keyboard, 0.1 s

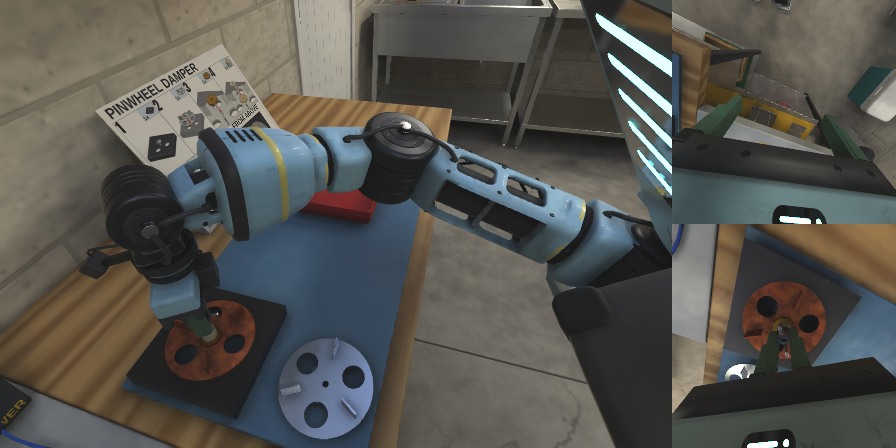R -208 427 280, 0 100 0, -32 0 95, 16. L -20 344 -127, 0 100 0, -10 0 -99, 110. Base. Camera 510, -3 67 75, 100 4 0

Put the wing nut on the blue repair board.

R> r1 x16
